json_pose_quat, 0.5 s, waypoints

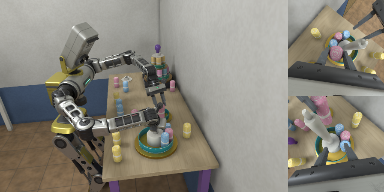R 563 -209 976, 11 64 -76, 99 -17 0, 51. L 567 -69 1027, 31 -39 -87, -78 -62 0, 44. Base. Camera 651 -1176 1707, -14 86 -48, 99 14 -5
{"right": {"position": [0.563, -0.209, 0.976], "rotation": [0.223, -0.718, -0.605, -0.261], "gripper": 0.051}, "left": {"position": [0.567, -0.069, 1.027], "rotation": [0.114, 0.870, -0.420, 0.230], "gripper": 0.044}, "base": [0.000, 0.000, 0.000]}

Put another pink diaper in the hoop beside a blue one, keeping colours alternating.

{"right": {"rotation": [0.220, -0.718, -0.607, -0.261]}, "left": {"position": [0.570, -0.072, 1.014], "rotation": [0.115, 0.868, -0.422, 0.234], "gripper": 0.041}}
